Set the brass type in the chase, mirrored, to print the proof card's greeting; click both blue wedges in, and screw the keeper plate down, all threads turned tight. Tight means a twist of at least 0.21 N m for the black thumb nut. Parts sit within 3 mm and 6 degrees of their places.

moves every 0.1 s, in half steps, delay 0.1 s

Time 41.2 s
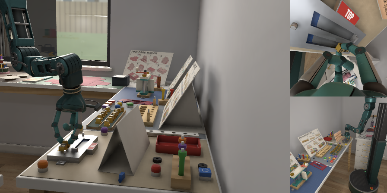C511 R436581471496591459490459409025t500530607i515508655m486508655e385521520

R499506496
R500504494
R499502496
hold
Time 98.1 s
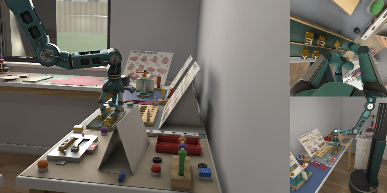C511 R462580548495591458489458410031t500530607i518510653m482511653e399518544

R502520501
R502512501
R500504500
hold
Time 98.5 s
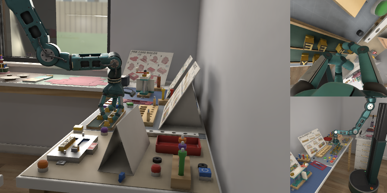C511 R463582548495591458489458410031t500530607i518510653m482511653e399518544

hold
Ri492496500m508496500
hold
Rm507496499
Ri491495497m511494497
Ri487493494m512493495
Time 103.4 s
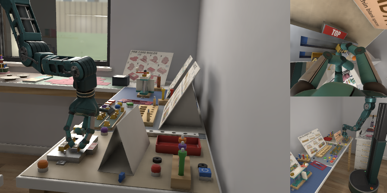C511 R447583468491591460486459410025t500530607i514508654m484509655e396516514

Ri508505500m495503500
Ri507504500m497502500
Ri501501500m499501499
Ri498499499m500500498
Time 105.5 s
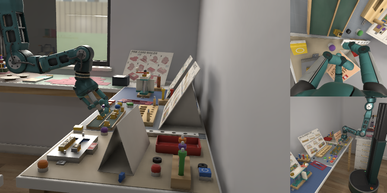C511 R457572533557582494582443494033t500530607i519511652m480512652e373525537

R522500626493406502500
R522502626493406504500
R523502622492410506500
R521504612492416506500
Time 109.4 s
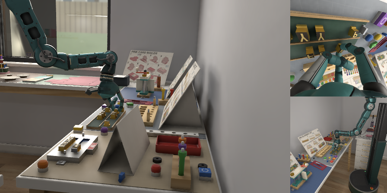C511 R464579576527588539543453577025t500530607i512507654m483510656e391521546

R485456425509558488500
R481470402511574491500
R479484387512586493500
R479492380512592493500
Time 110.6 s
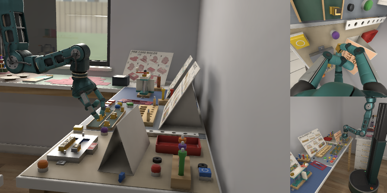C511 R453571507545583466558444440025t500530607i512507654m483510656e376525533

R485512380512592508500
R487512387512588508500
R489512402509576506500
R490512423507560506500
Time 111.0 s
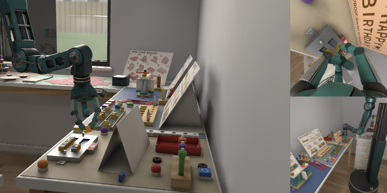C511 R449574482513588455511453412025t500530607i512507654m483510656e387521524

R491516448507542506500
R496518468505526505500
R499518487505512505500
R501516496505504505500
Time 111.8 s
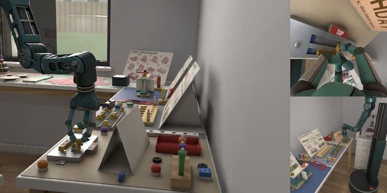C511 R447579472495591459489458410025t500530607i512507654m483510656e394518517

hold
R505504497502520507500
R510506494505538514500
R509506496503530511500
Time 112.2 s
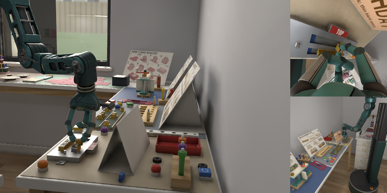C511 R447580472488591460482458411025t500530607i512507654m483510656e398515515

R504506499
R500506500
R498506499
R498508499
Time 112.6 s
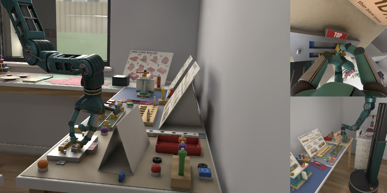C511 R448581471481591462476459412025t500530607i511507654m482510656e400514514

R500510500
R501508498
R499504496
hold
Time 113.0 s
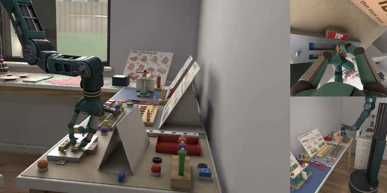C511 R448583471481591462476459412025t500529607i511507653m482510656e400514513

hold
hold
Ri508504500m495503500
Ri507504499m492504500
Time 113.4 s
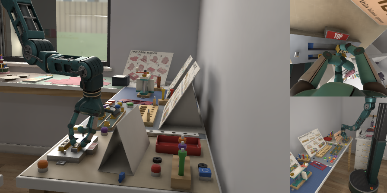C511 R448583471482591462476459412025t500530607i511507654m482510656e400514513

Ri507504499m491505500
R500500500i507504500m494503500
Ri503502500m500500498
Ri500500501m502499497
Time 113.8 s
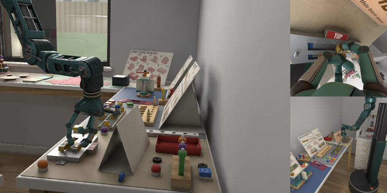C511 R448583471481591462476459412037t500530607i520511653m475515656e400514513

Ri498499500m503499497
hold
Rm500500499
hold
Rm499501500
hold
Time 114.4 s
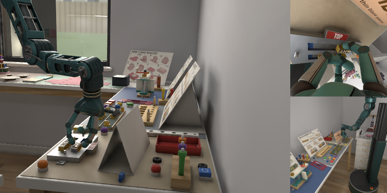C511 R448583471481591462476459412035t500530607i519511653m477513653e400514513

Rm504498500
hold
hold
hold
hold
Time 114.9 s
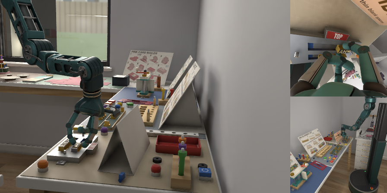C511 R448583471481591462476459412032t500530607i519511653m480511653e400514513

hold
hold
hold
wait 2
R501482502
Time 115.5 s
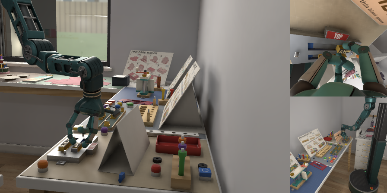C511 R448583471481591462476459412032t500530607i519511653m481511653e400514513

R501466511499496498500
R504462538499484498500
R508470571499472498500
R515478604499458498500
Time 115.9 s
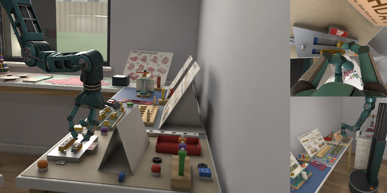C511 R449576478487591460484458410032t500530607i519511653m481511653e397517519

R519486628497446495500
R520490640495440495500
R519490642496440493500
R520492640500440494500
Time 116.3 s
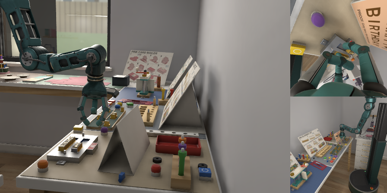C511 R454573505508589456519455413032t500530607i519511653m481511653e389522531

R521494643502438494500
R522498641501438496500
R524500641501440496500
R524500641501442498500
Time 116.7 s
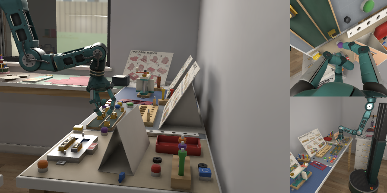C511 R459572534529589464553454429032t500530607i519511653m481511653e386523539

R524500639502440499500
R524500639502440501500
R524502639502440501500
R525502637501442502500
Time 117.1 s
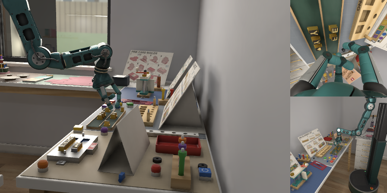C511 R464572564541589479577454457032t500530607i519511653m481511653e392521547

R522504631501444504500
R521504613501452504500
R516506593501460504500
R512512563501474502500
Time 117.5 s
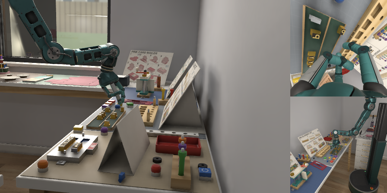C511 R468574588544590494589456486032t500530607i519511653m481511653e401515558

R506516539501484502500
R504518518499492502500
R500516506
R500510500499500502500
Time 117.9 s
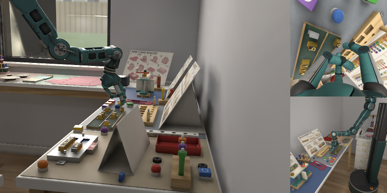C511 R469577594543590497590457493032t500529607i519511653m481511653e404512561

hold
hold
hold
hold
hold
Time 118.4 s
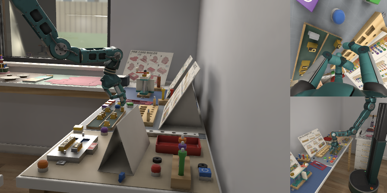C511 R469577593542591497590458493032t500530607i519511653m481511653e404512561

R500512500
R500524500
R500526500
R500520500
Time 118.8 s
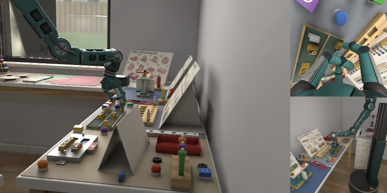C511 R469581593542591497590458493032t500530607i519511653m481511653e404512561

R498512499
hold
hold
hold
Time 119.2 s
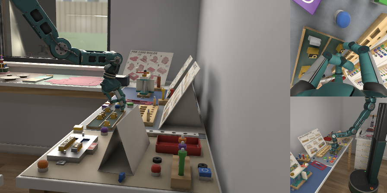C511 R469583593542591497590458493032t500529607i519511653m481511653e404512561

Ri492495500m508495500
hold
hold
Ri491495498m510494498
Ri488493495m511494496
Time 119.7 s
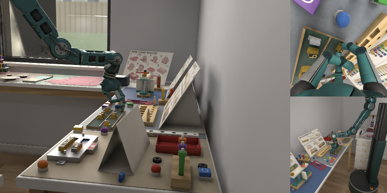C511 R469582593542591497590458493026t500530607i515509655m485509655e404512561

Ri486492494m513493495
Ri485491492m515491492
hold
Ri485491492
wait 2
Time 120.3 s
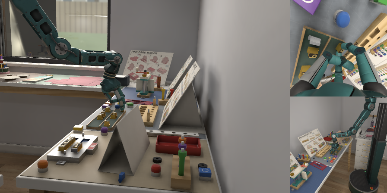C511 R469582593542591497590458493025t500530607i514508655m485509655e404512561

R501488496502500499500
R499474489504502495500
R495464465504512493500
R486464436504526495500
R481464404504538495500
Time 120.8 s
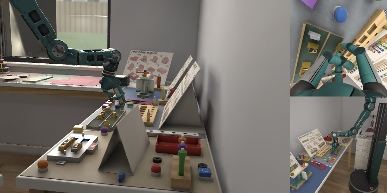C511 R468577589545589496588455487025t500530607i514508655m485509655e399516556

R478466382504546495500
R478474368502550494500
R477484365502552494500
R477494365502554494500
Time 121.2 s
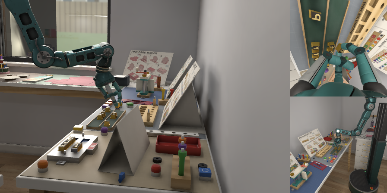C511 R464571564545588484578453458025t500530607i514508655m485509655e388522545

R475498365501556496500
R477498365501554498500
R477500365500554500500
R477502363499554504500
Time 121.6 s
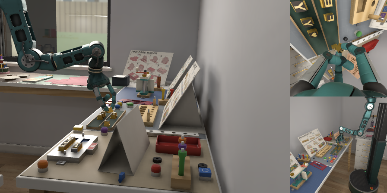C511 R458570536538587469555452431025t500530607i514508655m485509655e381524538

R479504364500556506500
R480508362500556506500
R481510364501554504500
R480512368501554504500
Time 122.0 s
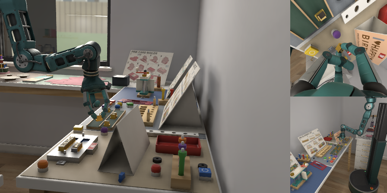C511 R453572507520589459526455415025t500530607i514508655m485509655e384523531

R481514372503552505500
R483514388503544505500
R485512411501536504500
R492516440501526504500
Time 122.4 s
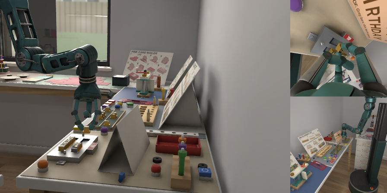C511 R448574482502591458497458409025t500530607i514508655m485509655e390520522

R495520464501516502500
R498520485
R499516496499502502500
R500510500
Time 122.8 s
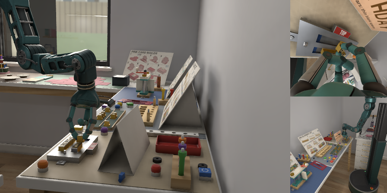C511 R447579475496591458489458410025t500529607i514508655m485509655e392519519

hold
hold
hold
hold
hold
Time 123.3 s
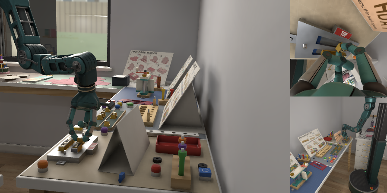C511 R447579475495591458489458410025t500530607i514508655m485509655e392519519

hold
R502502501
R502506501
R500508500
R498508499
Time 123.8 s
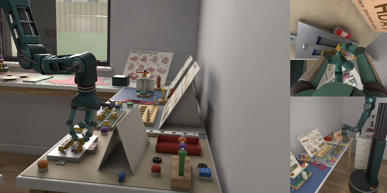C511 R447580475495591458489458410025t500530607i514508655m485509655e393519519

R498506499
R500508500
R500508500
R501506498
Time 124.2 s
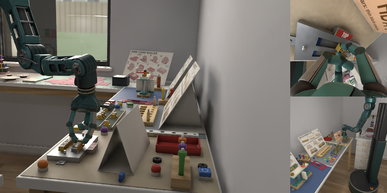C511 R447582475495591458489458410025t500529607i514508655m485509655e393519519

R499504498
hold
hold
R500500500
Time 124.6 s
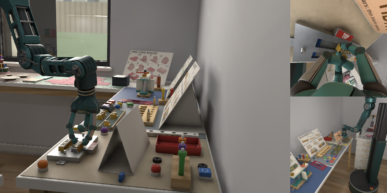C511 R447583475495591458489458410025t500530607i514508655m485509655e393519519

hold
Ri502501500m496503500
Ri504502500m493504500
Ri505503500m492505500
Rm493504500
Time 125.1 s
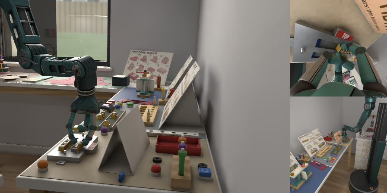C511 R447583475495591458489458410030t500530607i517510655m481511655e393518519

Ri501501500m499500500
Ri499499499m503499499
Rm506497499
Rm504498499
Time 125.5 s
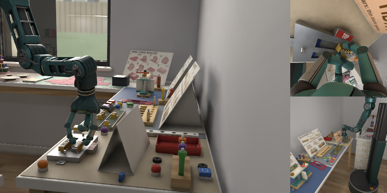C511 R447583475495591458489458410033t500530607i518511654m479512654e393518519

Ri500500499m500500499
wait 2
Rm498501500
hold
R500496500
R501484502
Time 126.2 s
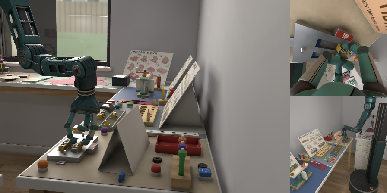C511 R447583475495591458489458410032t500530607i518510653m480512653e393518519

R502470509
R501466534
R502470563502500501500
R505478595i501500499
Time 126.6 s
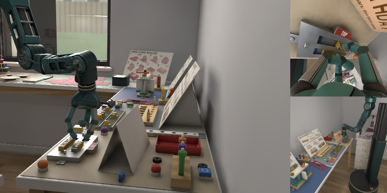C511 R447577479495591458489458410032t500530607i518510653m480512653e391520522

R507486620500500500500
R507492633
R509494635
R509494633
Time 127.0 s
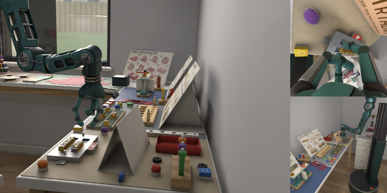C511 R449574504496591458489458410033t500529607i518511652m480512653e386522532

R507496633
R509496635
R509496635
R509496635
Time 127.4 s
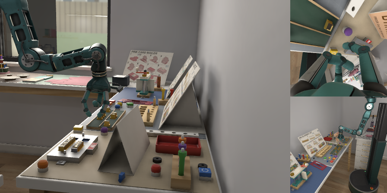C511 R451573531495591458489458410033t500530607i519511652m480512653e386523539

R509498635
R509498635
R509500635
R509502633502498501500
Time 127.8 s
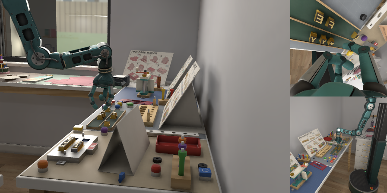C511 R452572559495590458489457410033t500530607i519511652m480512653e392520548

R509502627
R507504612
R506506591
R506512562
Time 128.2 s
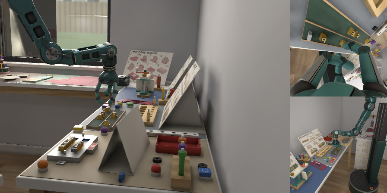C511 R454573584495590457490457410033t500530607i519511652m480512653e399515560

R505518536
R502520515
R499516504
hold
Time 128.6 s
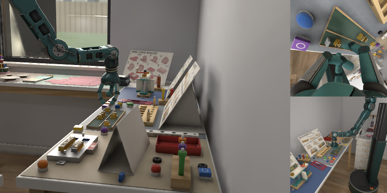C511 R454577591495591458490458410033t500530607i519511652m480512653e401513562

R501504498
hold
hold
hold
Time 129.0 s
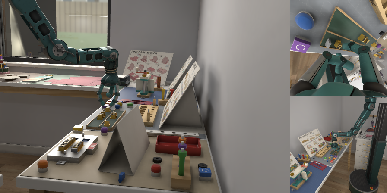C511 R454578591496591458490458410033t500530607i519511652m480512653e400513562

hold
R500510500
R501522498500502500500
R501526498
R500520500
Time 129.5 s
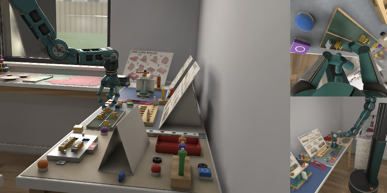C511 R454580591495591458489458410033t500530607i519511652m480512653e401513562

R500512500
hold
hold
hold
